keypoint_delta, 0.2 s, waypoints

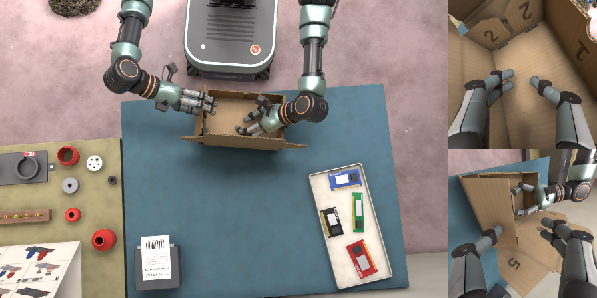R -58 1145 281, 79 58 -21, 58 -81 -5, 65, tips 0 -43 146, 12 39 146, -12 39 147. L 59 1274 267, -69 72 -4, 39 41 82, 26, tips 0 21 144, 12 -21 147, -12 -22 147. Base. Camera 2161, 0 99 15, 100 0 0

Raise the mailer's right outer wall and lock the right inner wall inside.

R453494503489509497499506496t500500499i500500500m500500500 L499511503508508515494494486t500517504i500500500m500500500 B500500500
